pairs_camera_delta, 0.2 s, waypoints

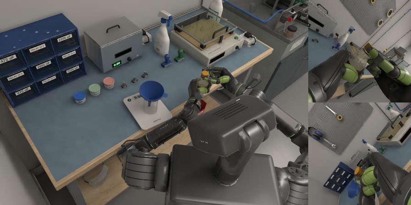R 218 -120 1094, -100 -9 0, 7 -76 65, 18, tips 15 24 125, 15 71 125, 6 43 74, -10 40 66, -22 39 60. L 250 -94 1173, 82 -35 46, 54 72 -44, 0, tips 21 -40 118, 21 -51 120, 5 -40 118, -11 -47 119, -27 -62 109. Camera 1004, 5 -65 -76

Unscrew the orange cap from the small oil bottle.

R: position x=+0 y=+0 z=+0 grip=-6 thumb thumb_x=+0 thumb_y=+4 thumb_z=+0 index index_x=+0 index_y=-5 index_z=+0 middle middle_x=+0 middle_y=+0 middle_z=-1 ring ring_x=+0 ring_y=+0 ring_z=+0 little little_x=+0 little_y=+0 little_z=+0 | L: position x=-1 y=-1 z=+0 rotation rx=+0.2 ry=+0.2 rz=-0.2 thumb thumb_x=+3 thumb_y=-35 thumb_z=-21 index index_x=-2 index_y=+21 index_z=-11 middle middle_x=+0 middle_y=+0 middle_z=+0 ring ring_x=+0 ring_y=+1 ring_z=+0 little little_x=+1 little_y=+2 little_z=+0
